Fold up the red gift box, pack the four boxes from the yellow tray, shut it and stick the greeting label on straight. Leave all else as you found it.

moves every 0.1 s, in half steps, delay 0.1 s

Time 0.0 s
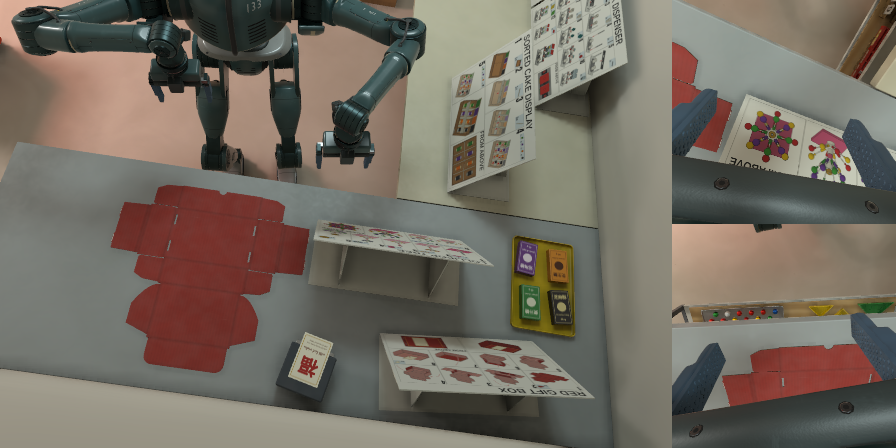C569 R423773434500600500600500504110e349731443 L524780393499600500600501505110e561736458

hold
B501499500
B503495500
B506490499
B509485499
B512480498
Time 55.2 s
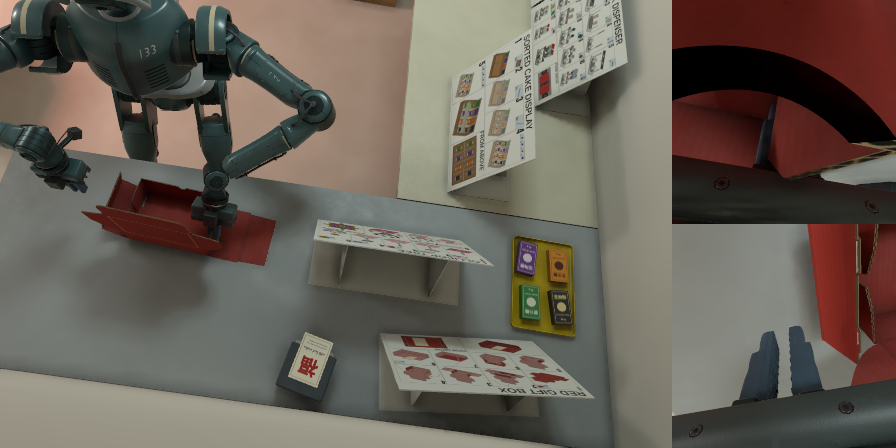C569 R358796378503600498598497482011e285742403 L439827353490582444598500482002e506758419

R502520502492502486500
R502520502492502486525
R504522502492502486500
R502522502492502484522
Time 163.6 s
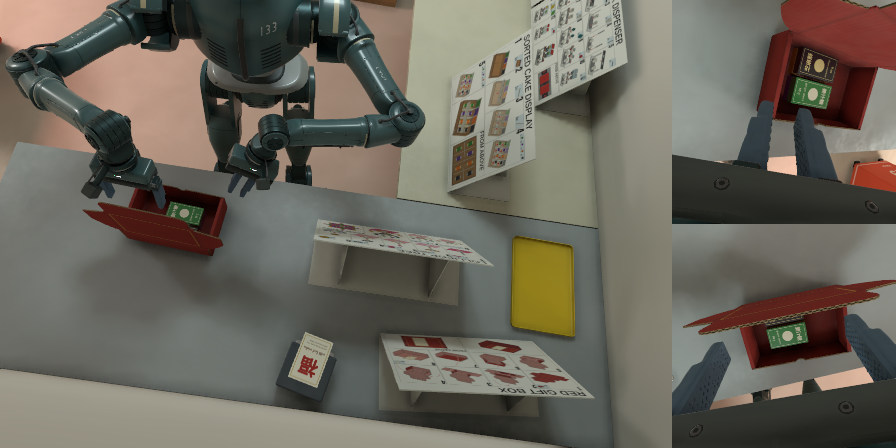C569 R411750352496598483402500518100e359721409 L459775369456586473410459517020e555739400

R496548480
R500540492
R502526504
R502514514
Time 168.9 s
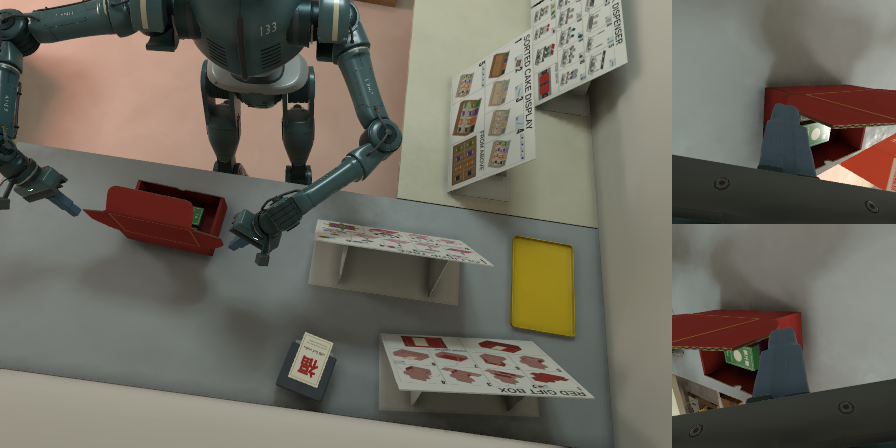C569 R363790358552579468417555501000e329742451 L456790340440579490423444530000e544753396

R516500500 L484500508500498500500
R512500508498500500500 L492500512
R512502516 L494502518498500502500
R516502520 L492502524
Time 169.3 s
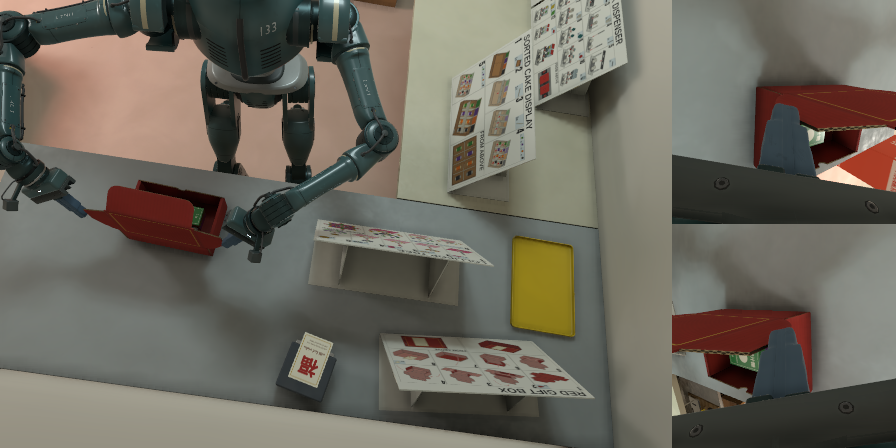C569 R367790358552579468416555501000e329742451 L453790341440579489422445530000e542752396

R518504522498500498500 L493504528498502502500
R519506526 L493506532
R525508532498498498500 L489506540498502500500
R533508537 L485508546
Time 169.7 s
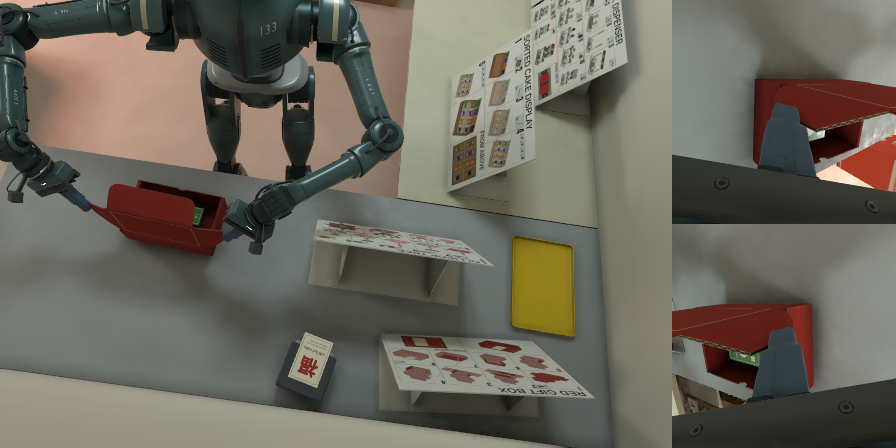C569 R369790363551579466416555500000e328741455 L453790346439579488422445531000e546753397

R541510535500498500500 L477508548
R543510529500498500500 L471510545500500502500
R544510521 L467510537
R546508513 L463508531
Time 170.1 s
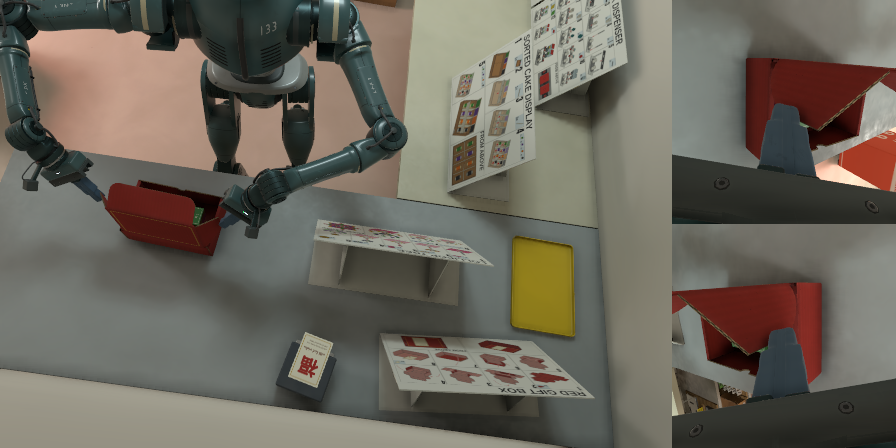C569 R375791370552579466416555499000e327740461 L449791355439578487422445532000e548753398

R550506503 L456504523
R550504495 L452502515
R546502489 L452502507
R534500487 L464500499
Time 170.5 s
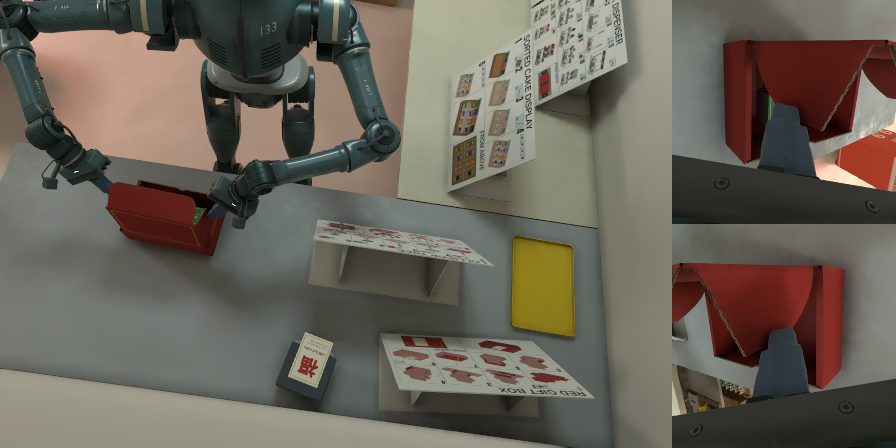C569 R385792371552579466416555499000e327740459 L441792360439578487423445531000e543754396

R488490492 L508492488e502488498
R440482497 L554482475
R422476488 L569476459502500500500
R433476469502500500500 L551474445
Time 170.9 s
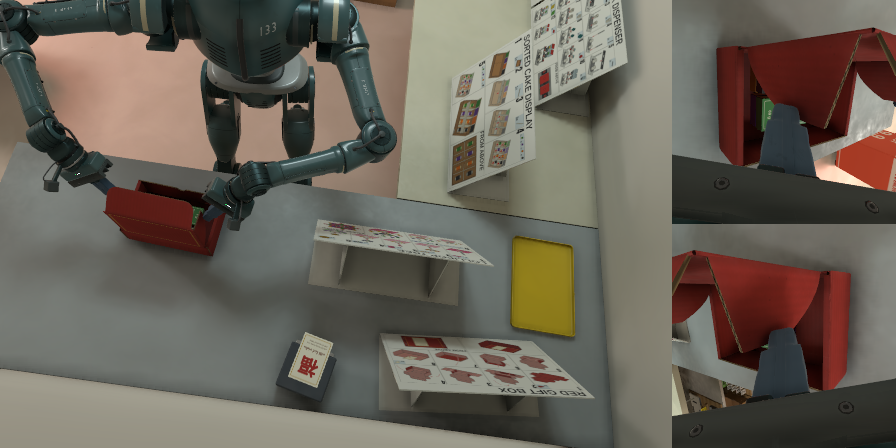C569 R383790369552579466416555499000e327740458 L441790358439578487422445531000e543752396

R469472441504500498500e507500448 L505472434504500500500
R503472428506500498500e515498428 L469472437504500498500
R515480450 L465480461504500498500
R508494482
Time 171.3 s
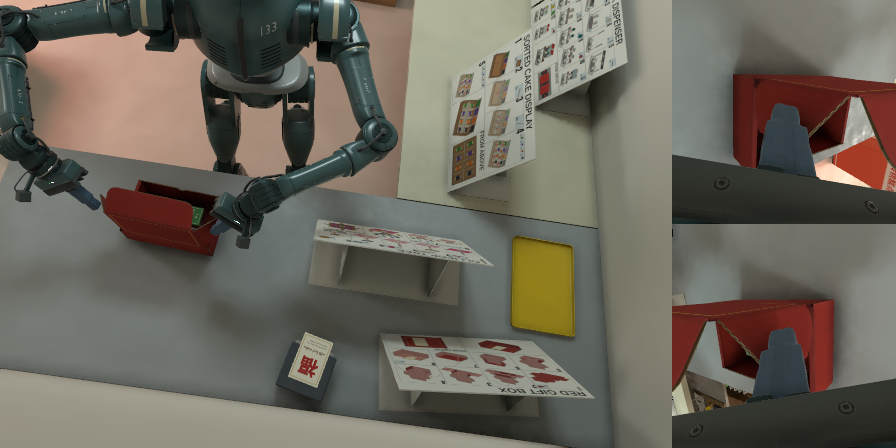C569 R376785359553579468417556500000e329740450 L445784345439579489422444530000e539749394

hold
hold
R514500494 L484502500
R528502489 L470502501
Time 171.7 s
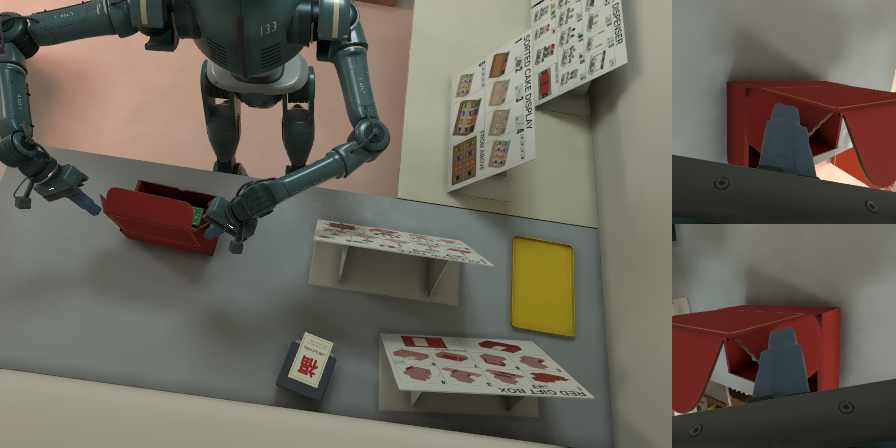C569 R377784357553579469417556500000e330740447 L443783344440579490422445530000e536748393

R528500491 L470502503
R520500498 L482500504
R516502504498500500500 L488502510498500502500
R514504510496500500500 L490504516496502502500
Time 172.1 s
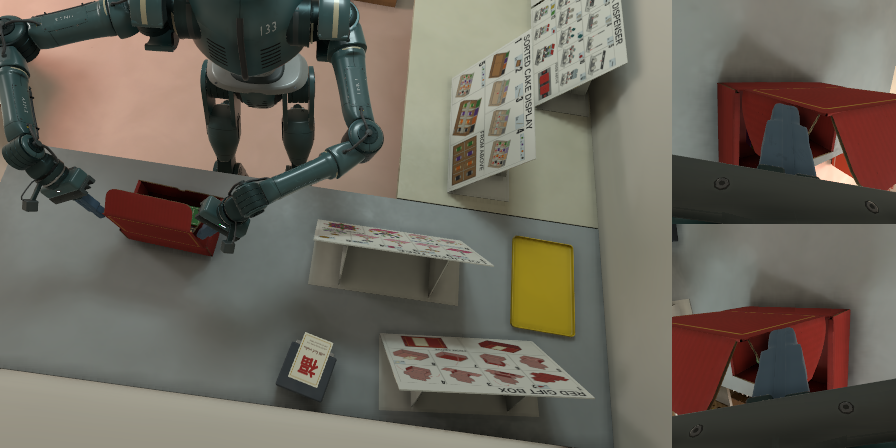C569 R381784356552579469417555501000e330740445 L439783344440579490422445529000e532748392

R514506522492500502500 L496506524492502502500
R515510530488500502500 L499510532488500502500
R515516536486498502500 L501516538486500504500
R515522540484498502500 L501522542484502504500
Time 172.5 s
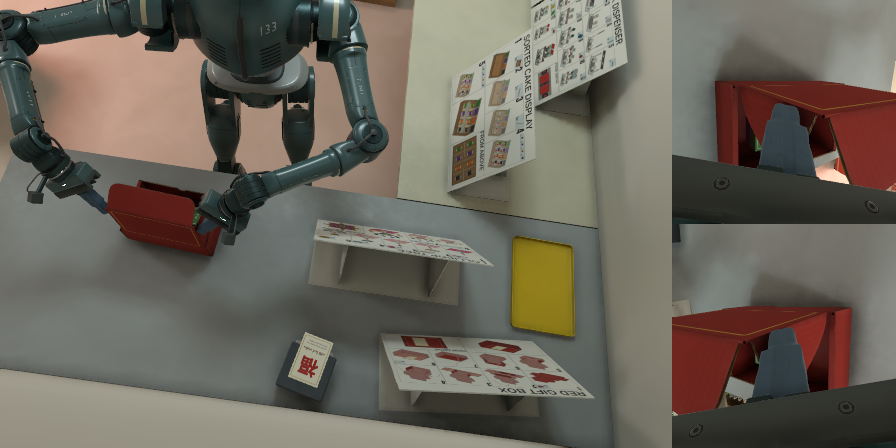C569 R383784359550578463416554498000e329740450 L438784348439578485422446533000e537748393

R515528542482498502500 L501528544482502504500
R517534542482498502500 L501532546482502504500
R517540542482498502500 L501540544482502504500
R517544540480498504500 L501544542480502504500
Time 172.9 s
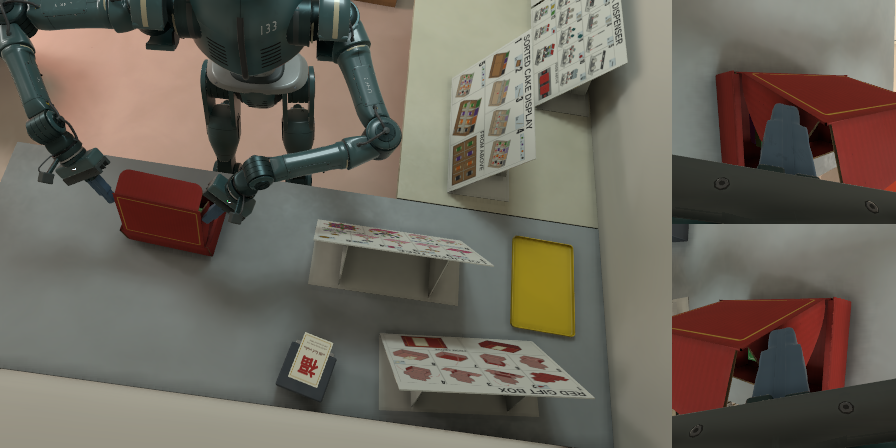C569 R384787366549574454415552492000e327739462 L440786355437574476424448539000e545751396

R515550538480498504500 L499548540478500504500
R515550534480498504500 L499550536478500504500
R513550528480498504500 L497548532480502504500
R512548524480498502500 L497548526482502504500
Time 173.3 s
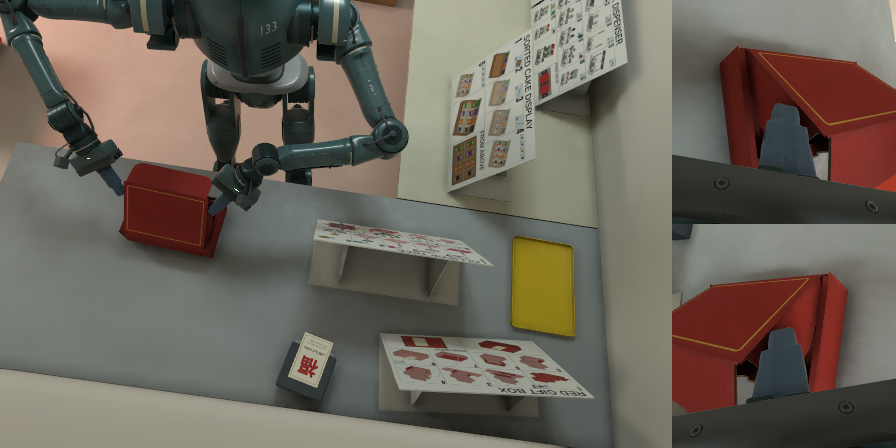C569 R385796375546567442413546484000e326737471 L442795364435567463425454548000e550758400

R510546518482498502500 L494546522482502506500e506546522
R508540514484498502500 L496540516484502504500e506540520
R498520510494496500500 L506518508494502502500
R486498508504498498500 L516496502504502500500
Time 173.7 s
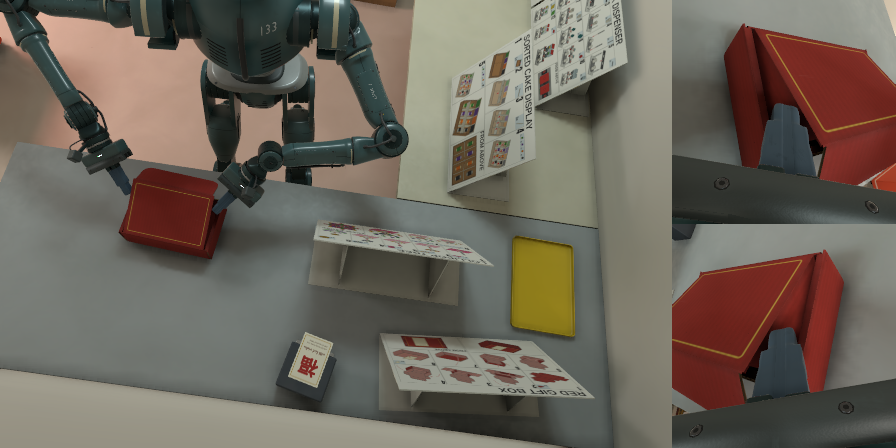C569 R386804379544560433412541478000e326737473 L442804368434559454426459554000e553768405

R472478507510500498500 L528476497510502500500
R466466507514500498500 L534466493514500498500
R474468505512500498500 L528470493512500498500
L512484496
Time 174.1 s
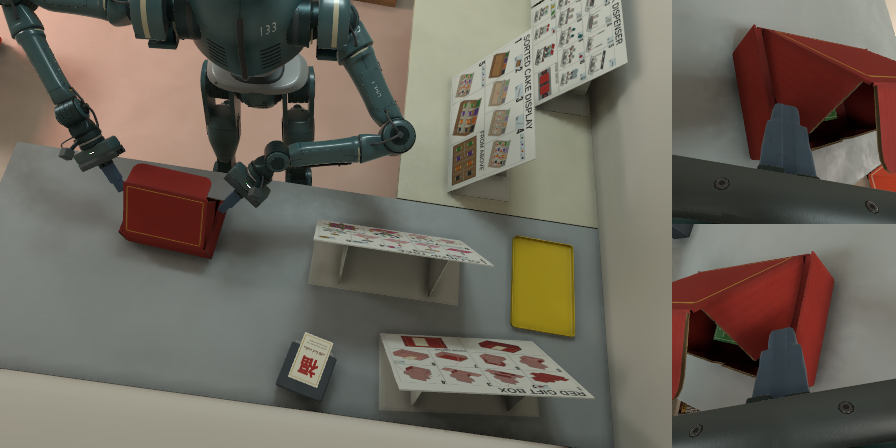C569 R381801380546563437412543479000e327734477 L447800367434562458426456552000e557763406

hold
R500500500
R500500500 L500500500500500500511
R496500490506502496500 L502490510508492502500
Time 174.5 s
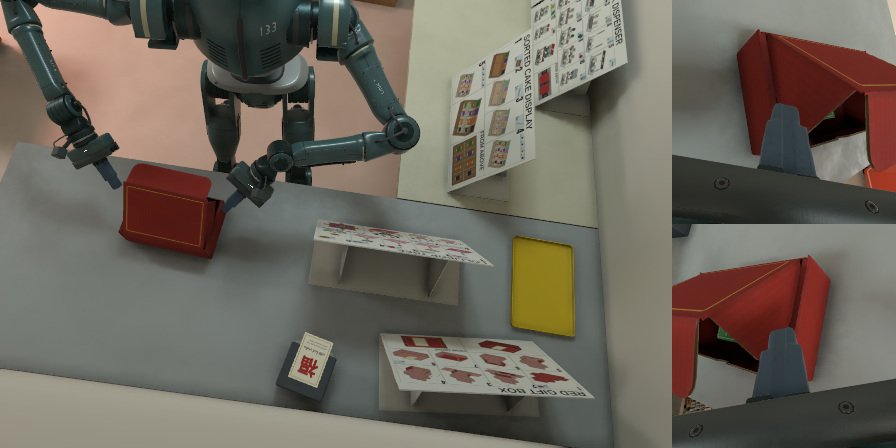C569 R380799381546564439413544480000e327734478 L449798367434563460426455551000e558760405

R489500472516508490500 L504472524520480504524e500494498
R485500456526512483500 L505456538530468505500e498490494
R483498448530516479500 L505448546536462507519e492486490
R481500444534516479500 L499448548538462509500
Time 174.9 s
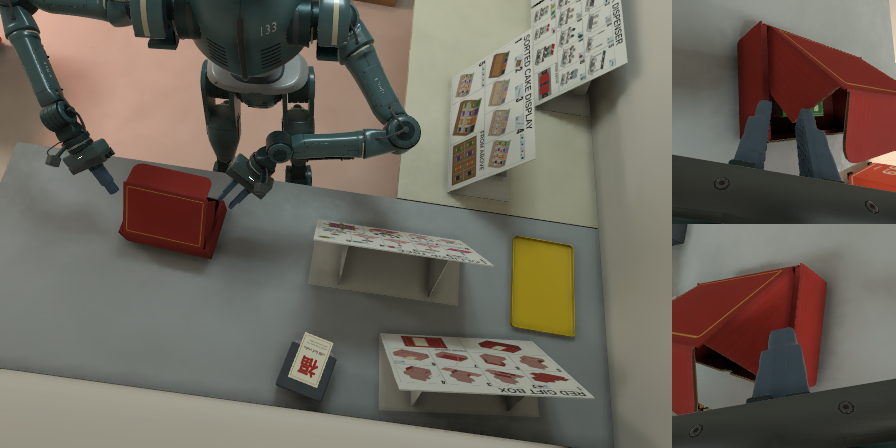C569 R378799376548567443415552489000e326736473 L449793371437567460422448535025e558759405

R483504442534512481500 L489448542536464509514
R489512440532504481500 L467454535530468509500
R495520436530496483500e514524408 L443462527526474509509
R499528434530488483500e526528393 L418468520522480510500
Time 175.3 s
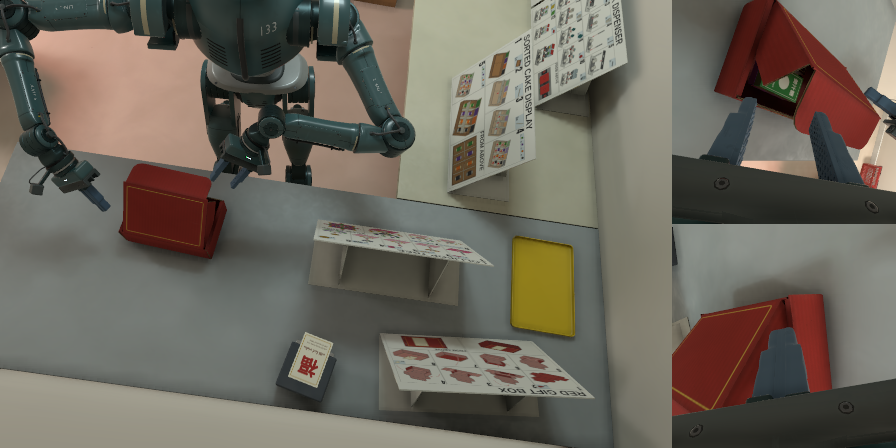C569 R375800364554572456423563509000e327742459 L447783380443572462422438500047e552757401

R503532432528482485500 L400472510516484512508
R515538438524480488500 L390474506514486512500e389494472
R527538445518482490500 L388476506514488512507e388494482
R541536461512488494500 L390476508512488512500e392492490
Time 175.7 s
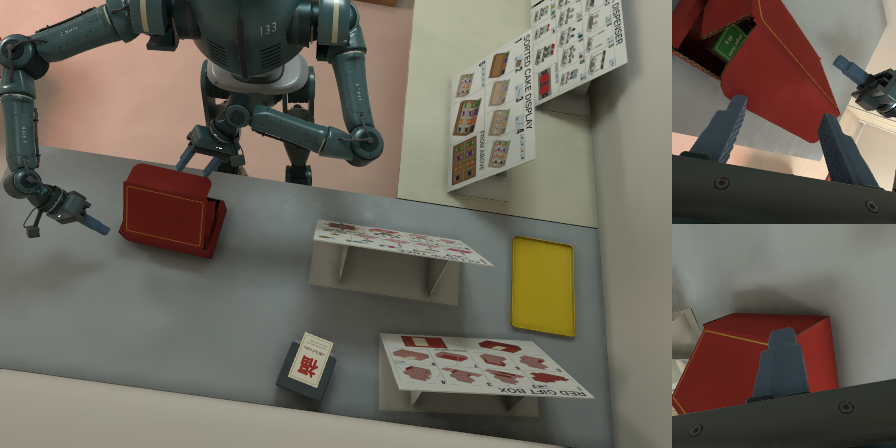C569 R377806350566572477429569514000e335748436 L427777383442573464428433482063e531757394

R554534479506494498500 L390476508512488512505
R556528491502498500500 L400478506510490512500
R550522495 L418480504508492510500
R534514495 L448488503506494508500
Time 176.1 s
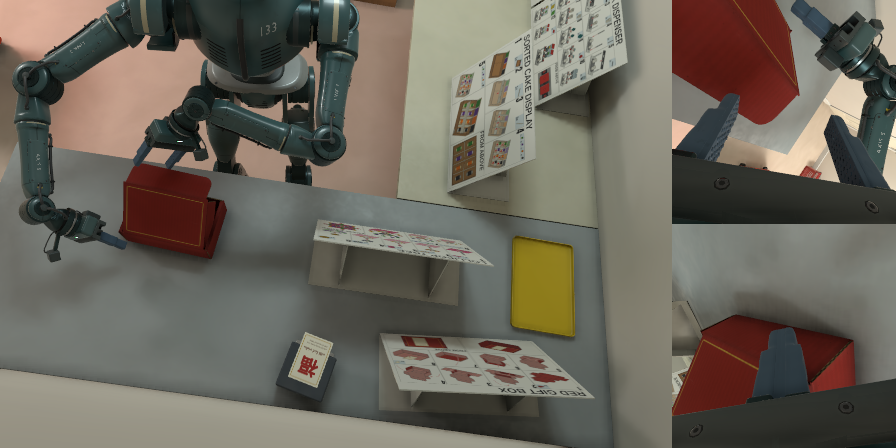C569 R386812345569571486431571514000e342753425 L407772384440572466434431470075e509755393

L478494500
R502502500
hold
hold
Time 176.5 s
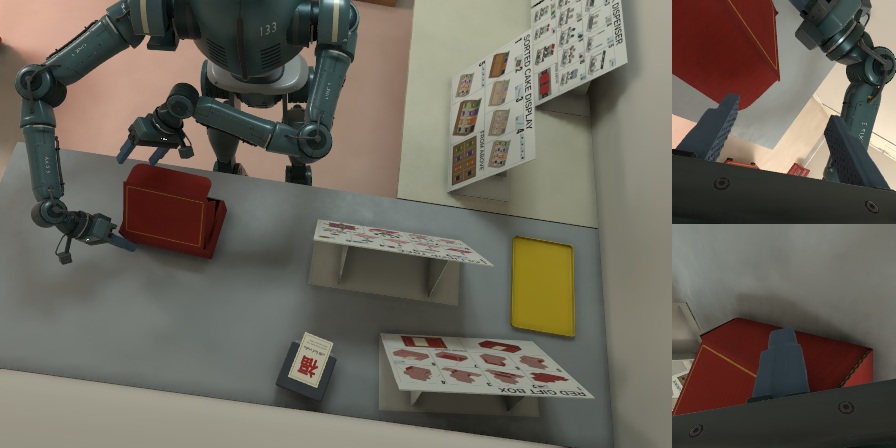C569 R391814344569571486431571514000e343754424 L398770385438571466438429466075e503755394

R502500506 L502512498
R506500514 L502530498
R506502520 L502540498
R504502520 L502538498
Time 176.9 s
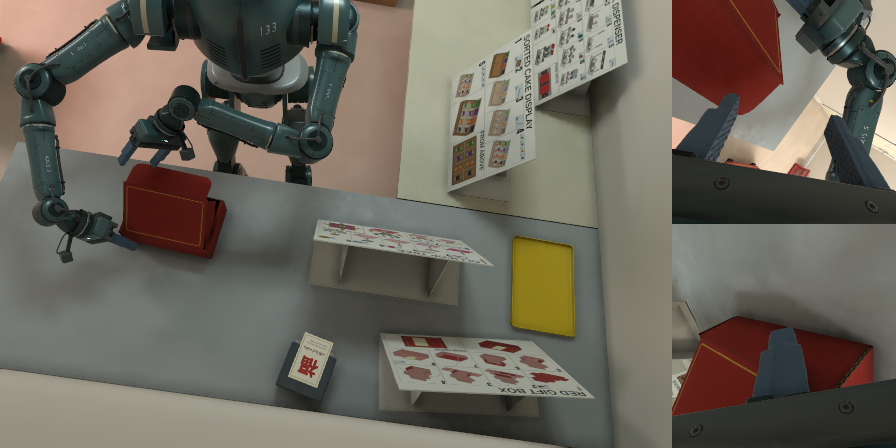C569 R392815346569571486431571514000e342754425 L399773384438571466438429466075e504757394

R502502514 L502540504
L504544514
L502546516
L502548508e508518506
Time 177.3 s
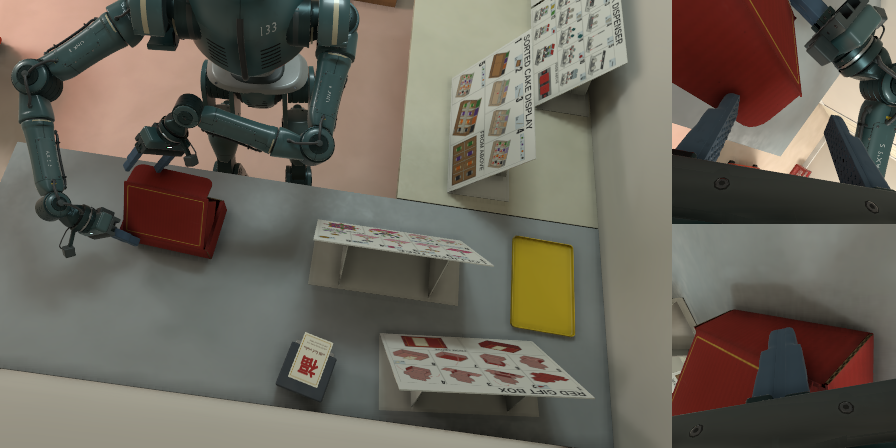C569 R392815349569571485431571514000e341754427 L399781385438570466438429466075e505762395

L500542498e506514504
L498534488
L496528482
L496518478
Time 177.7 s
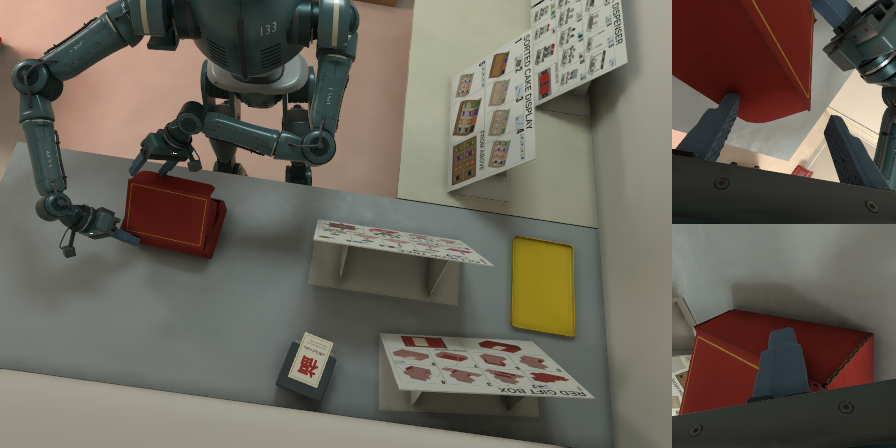C569 R393815349569571486431571514000e341754427 L399790386438570466438429466075e507766397

L494514476
L494510476498500500483
L500514484
L506524496500500500477
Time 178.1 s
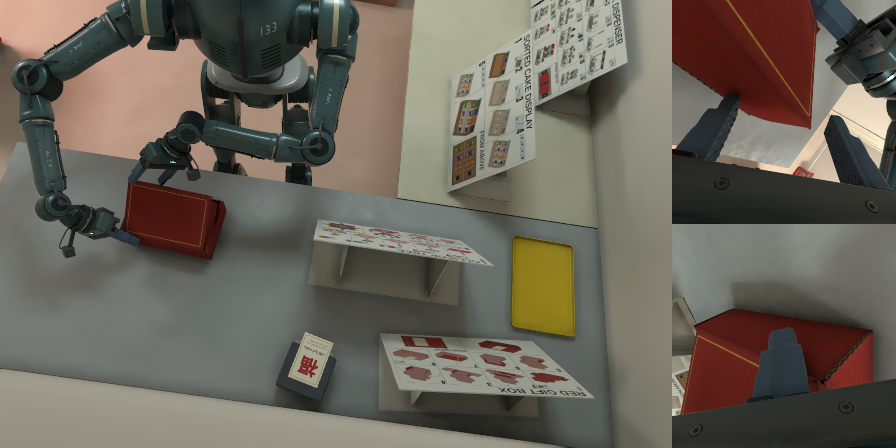C569 R392815348569571485431571514000e341754427 L398793382438571466438429466073e506766397

L512534504
L512536504500500498493
L508532504
L504532502498500500505
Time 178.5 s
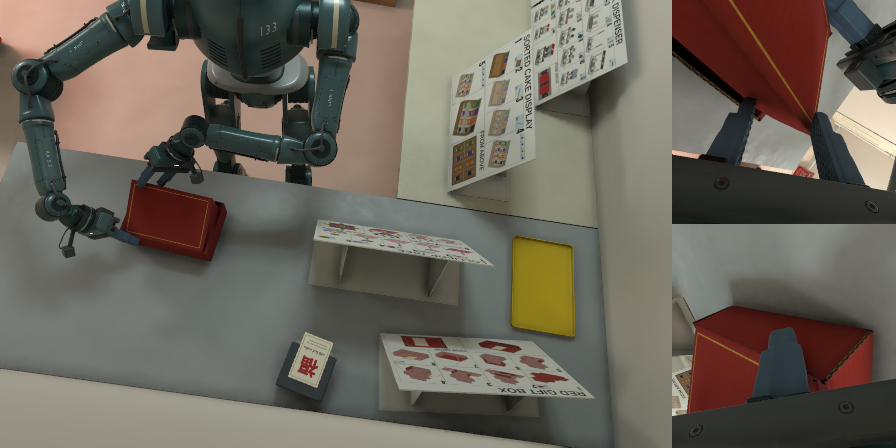C569 R392815348569571485431571514000e341754427 L400798382437571467438429466048e508770398

L502524506
L502512514498498500511
L502504524e500502502
L503500530
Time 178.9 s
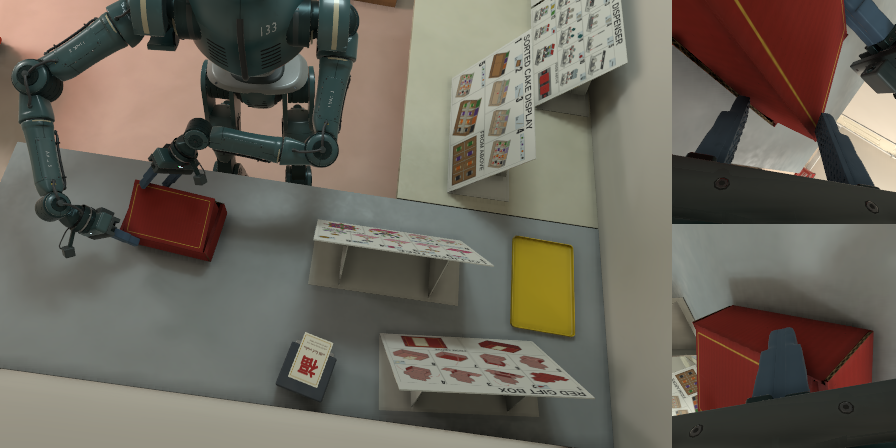C569 R392815348569571486431571514000e341754427 L400803384437570466438429466060e509773399

L502510524
L500530514502502498496
L500546504
L500550498
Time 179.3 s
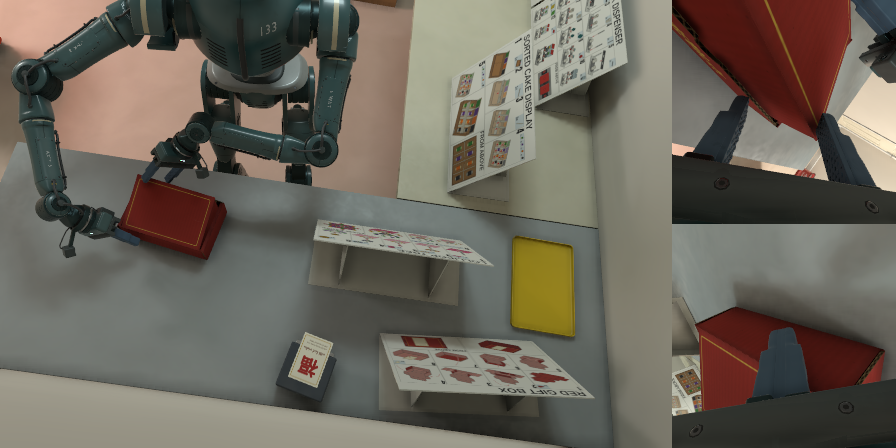C569 R393815349569571486431571514000e341754427 L401805389437570466438429466059e509774400

L500550496
L500540494
L500530496e502508504
L500524498e500504502
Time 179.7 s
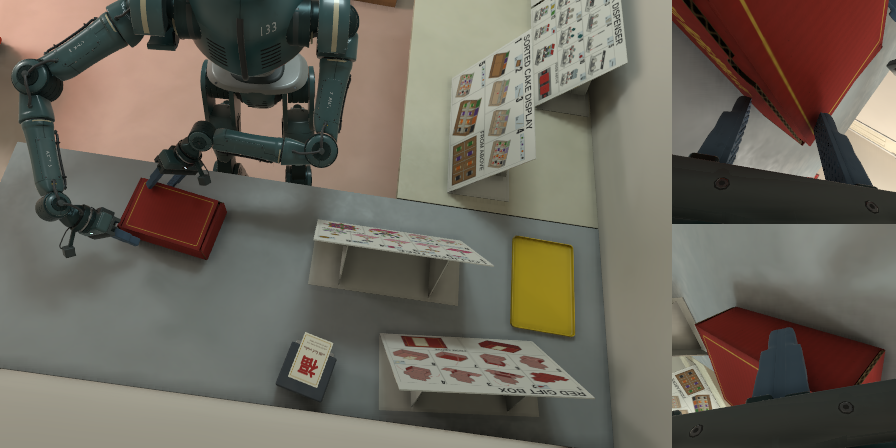C569 R393815349569571486431571514000e341754427 L401814388438571467438429466056e510778403

L500518498
hold
hold
R498496498 L500496500
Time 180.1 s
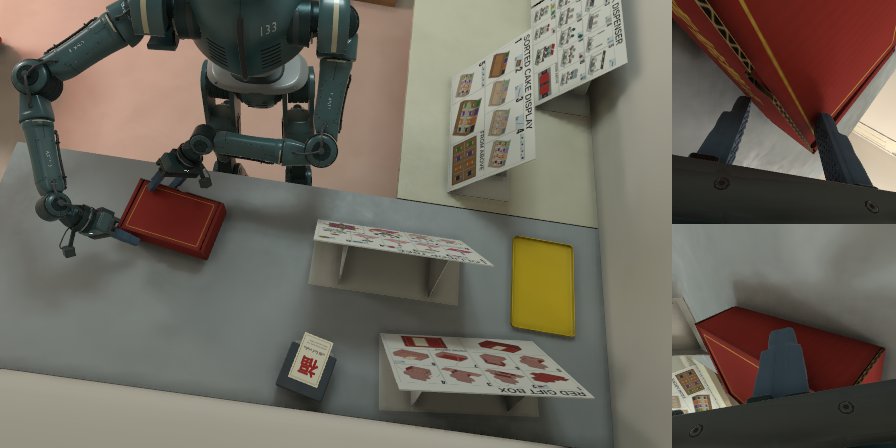C569 R393815349569571486431571514000e341754427 L401817388437570466438429467056e510779403

R492482494500502502500 L502464506
R482464490498504506500 L504428512
R474446507494508514500 L504404518e496460478
R469438529490512520500 L502410520e492458478
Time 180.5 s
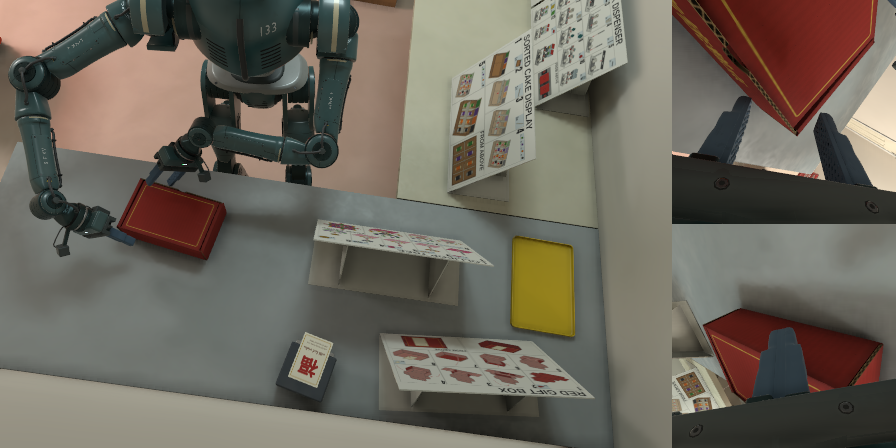C569 R390810347567573484429569514000e340752428 L401808390438571467438429466056e510777402

R469438539488514524500 L500442514
R473444535488512522500 L500478506
R484466520492508512500
R494488506498502504500
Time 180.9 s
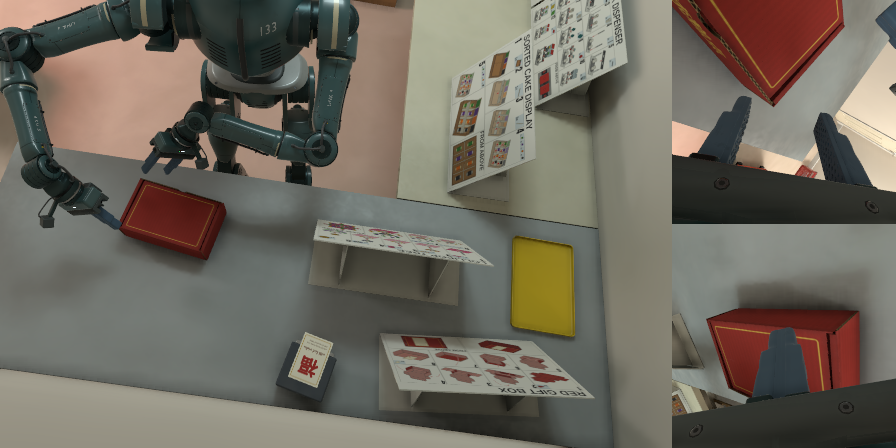C569 R384798354552580472420558516000e333743440 L402798392438571467438430466056e509771399

R498500500
hold
R500496500500500500510 L506500500
R504474494500506496508 L532498495496502494500
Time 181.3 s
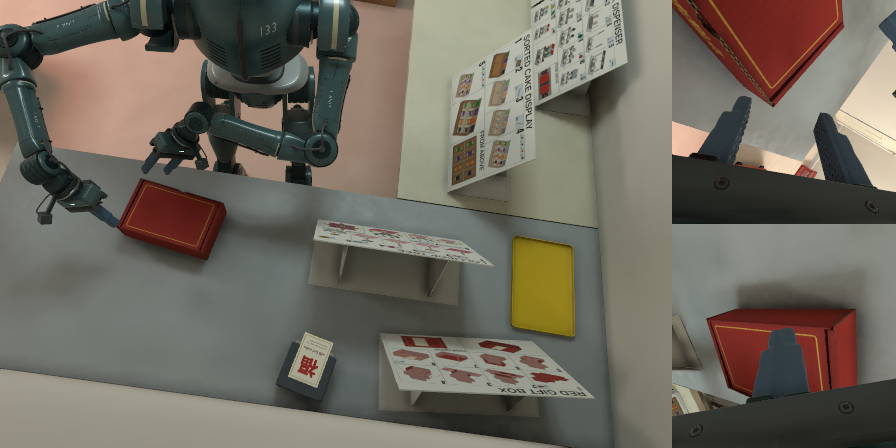C569 R384797355552581472420557516000e332742441 L402798392438571467438429466056e509771399

R510454482500512492513 L562496489494504486500
R523460460500528482500 L588494486494506480500
R533480437501542472514 L600492486494506478500e572464485
R537492427501550466500 L604492484492506476500e576460486
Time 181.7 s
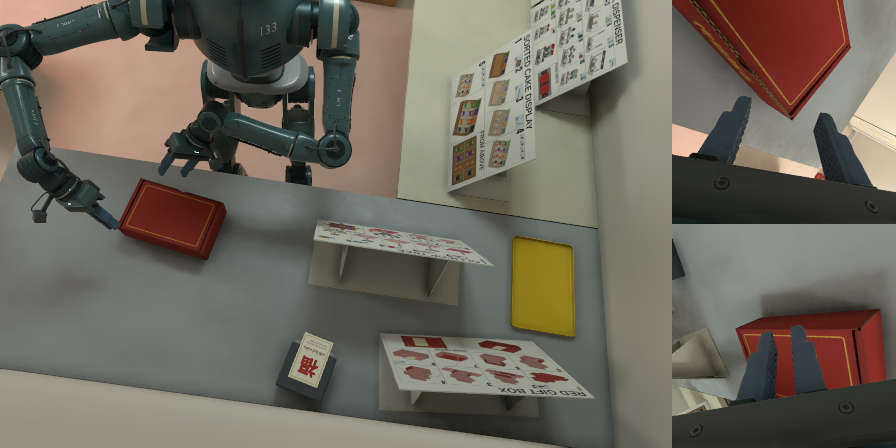C569 R387790349554576464428564527019e332742441 L415797390444575466430435471056e517769397

R536492423499550466507 L604492482492506476500e576460492
R535492425499550468500 L604494484494506476500e576464498
R533490425499552468508 L606492484494506476500e576462504
R533490425499552466500 L606492484492508476500e576464510
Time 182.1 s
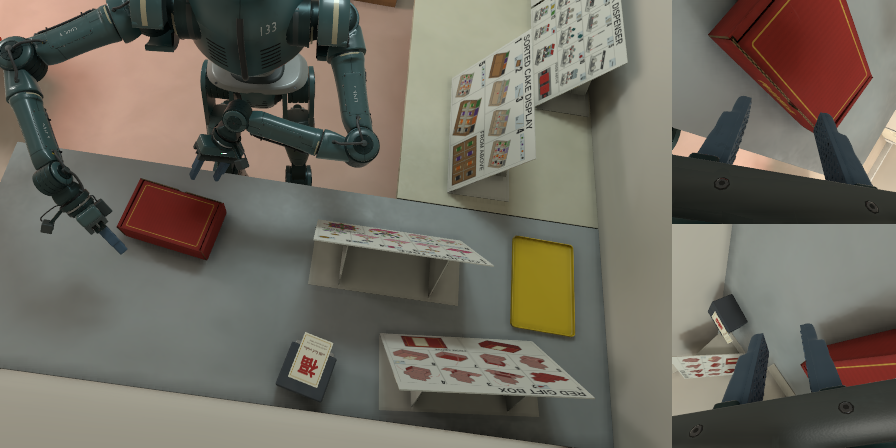C569 R394789333555563445459577549034e335744434 L437795387455582463419446478056e533761395

R533492427499550466507 L602490484492508476500e574466515
R529494433499546470500 L590494486494506480500e564470517
R525492441499542474500 L576494486496504482500
R517494462500528482500 L548496493498502488500
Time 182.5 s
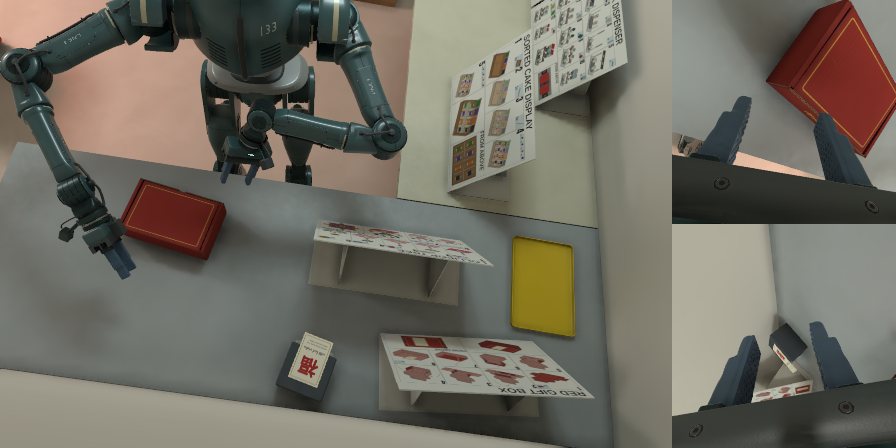C569 R401787319546552428496582557045e341743425 L457793384466586461411458484056e548754398

hold
L502500500
hold
hold
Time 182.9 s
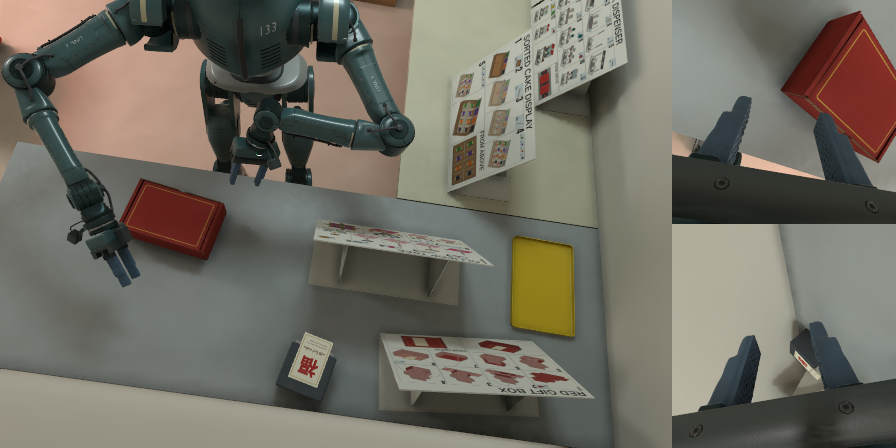C569 R402786316542550424506582557045e343742422 L461792384469586460409461485056e552752400

B500502502
B501506504
B502513507
B502519510
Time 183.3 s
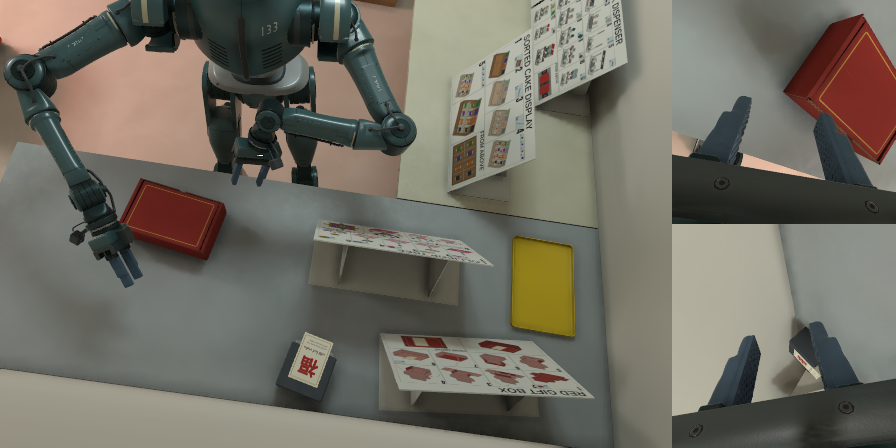C569 R405786315543550425505582557045e344742421 L463792383470587460409461484056e554752400

B502524514
B503528516
L500500500 B504532518
B504535519
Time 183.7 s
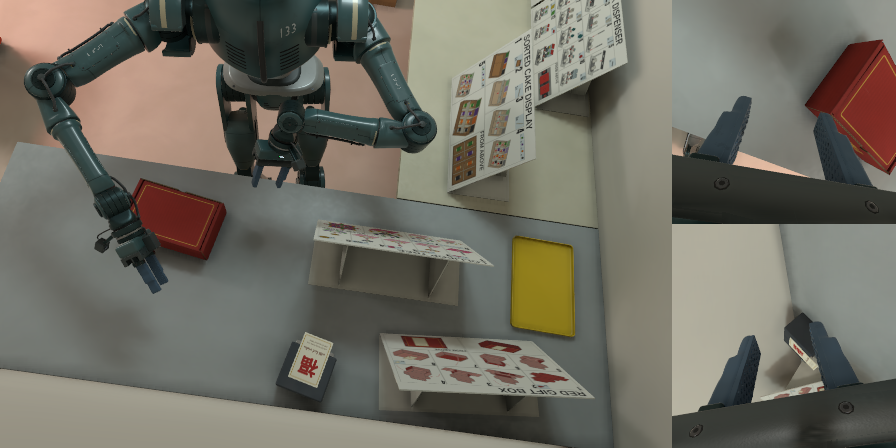C569 R422786312546550426503582557045e356742416 L477792382471587459410461481056e566752402

B503537521
B503538521
B504538521
B504536520
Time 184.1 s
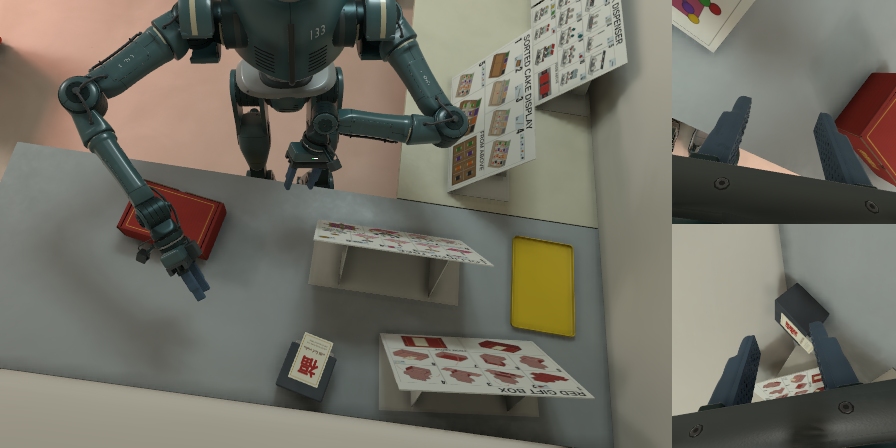C569 R445786309550550429500582557045e375742408 L496793382473586458411461476056e586752407

B504534519
B503531518
B503528516
B502523513
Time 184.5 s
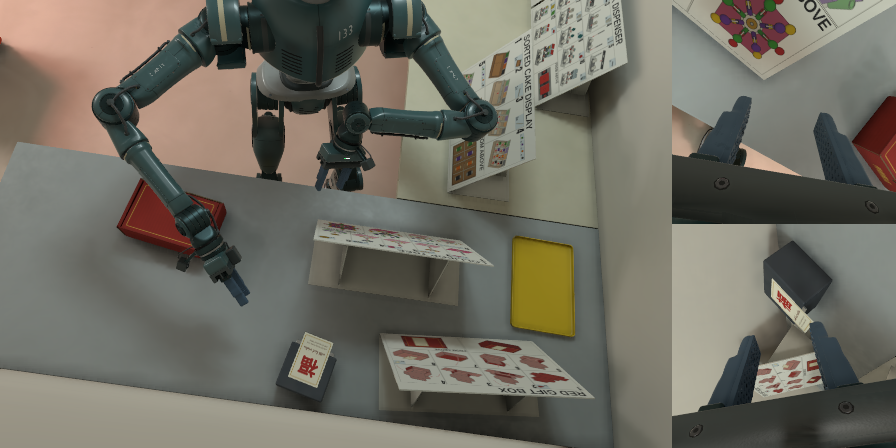C569 R471786306554550432496582557045e394742402 L518793382476586456413461471056e604752413

B502517510
B501511506
B501506503
hold
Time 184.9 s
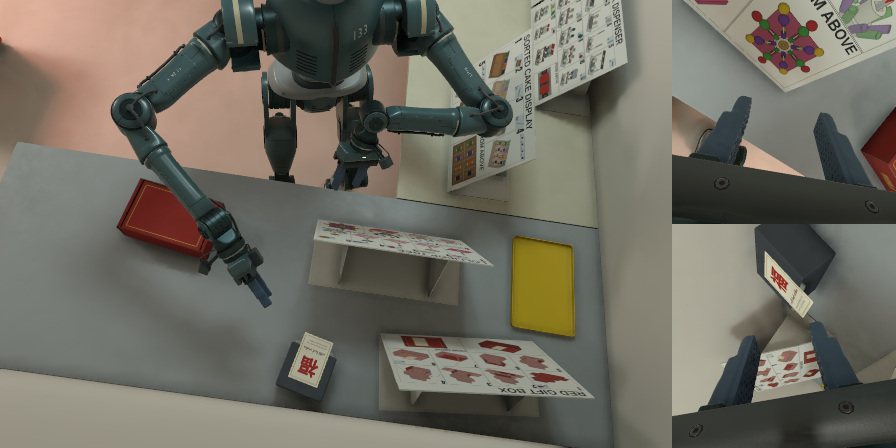C569 R482786306556550433495582557045e404742399 L527793383477586455414461468056e614752416

hold
hold
hold
hold
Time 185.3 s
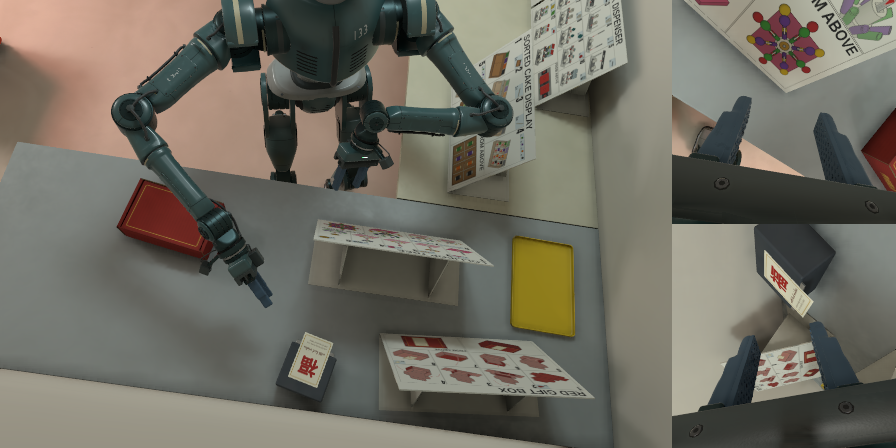C569 R482786306556550433495582557045e404742399 L527793383477586455414461468056e614752416

hold
Re498520504
Re496532508
Re498534506
R500500500e500536506
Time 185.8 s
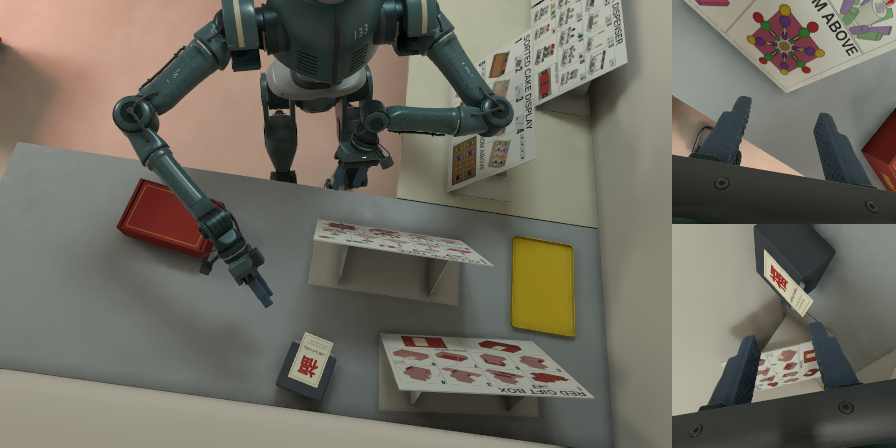C569 R482786306556550434495582557045e404745399 L527792383477586455414461468056e614752416

Re502540506
R502500500e504540506
Re504536506
Re506532504
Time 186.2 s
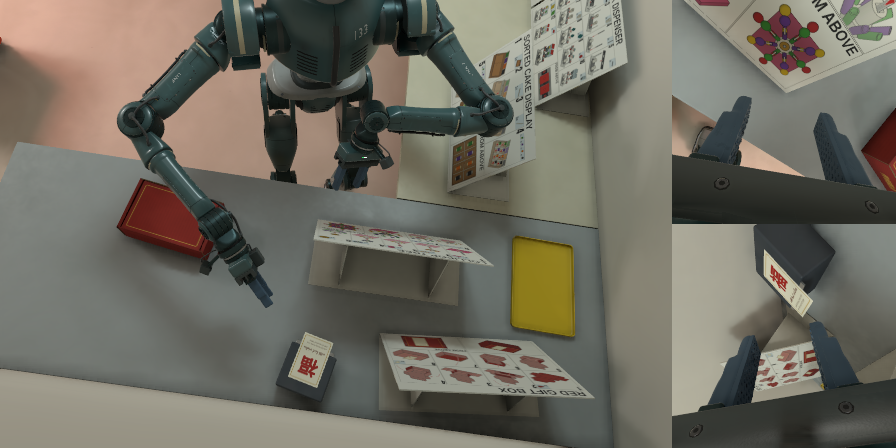C569 R482786306556550434495582557045e404753401 L527793383477587455414461468056e614752416

hold
hold
hold
R518516496502504488500
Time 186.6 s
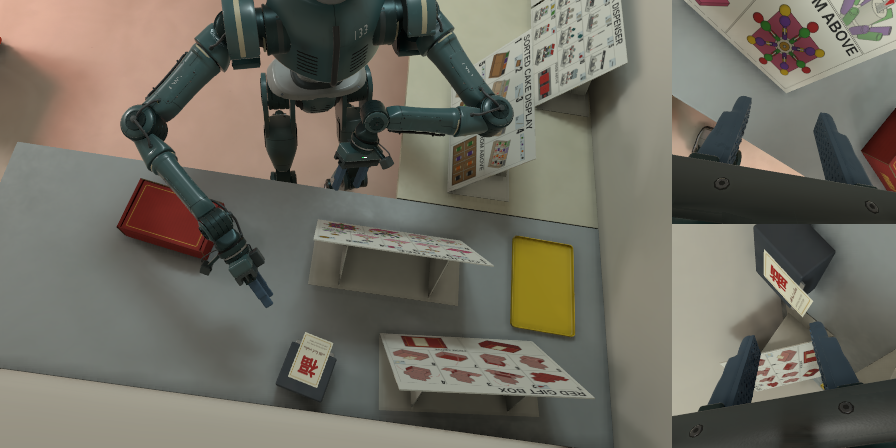C569 R482786306556550434495582557045e405757401 L527792383477586455414461468056e614752416

R538532491503508474500
R554548487505510468500
R558550481505512466500
R555552473503508474500
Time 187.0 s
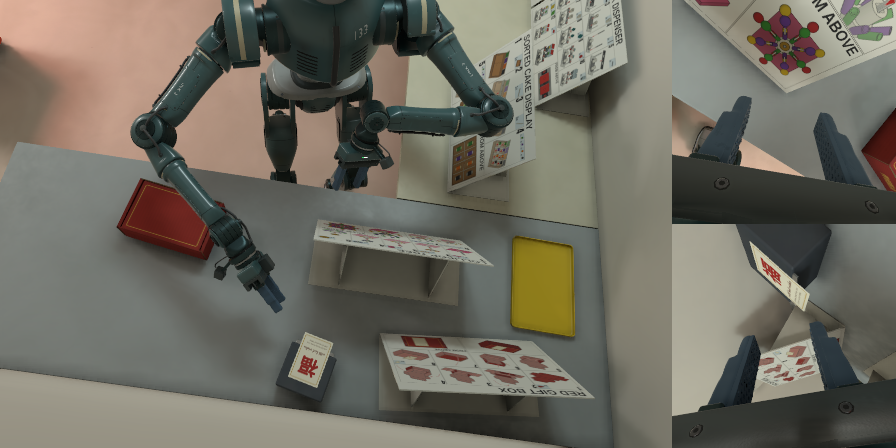C569 R491793304560542432512579560045e409763400 L527793383477587455414461468056e614752416

R549548463502506486500
R539540461
R529532467
R514516480500500500500
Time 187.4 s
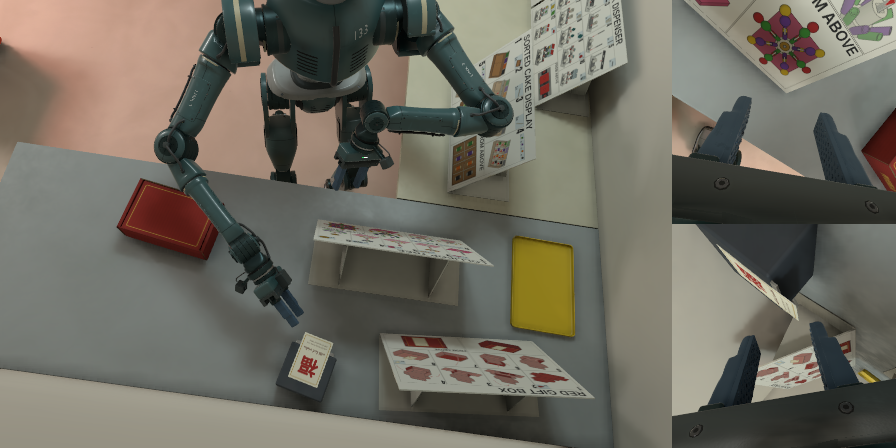C569 R500803297561537430522577560045e421770396 L527793383477587455414461468056e614752416

hold
hold
hold
R520512480
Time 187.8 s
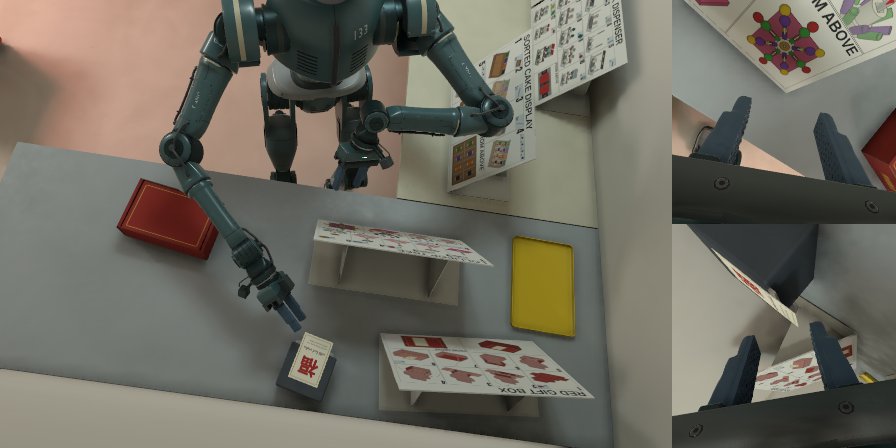C569 R501804295561537430522577560045e425770394 L527793383477586455414461468056e614752416

R535522459500502500497
R543524453
R533522459500502500486
R520510476500500500500
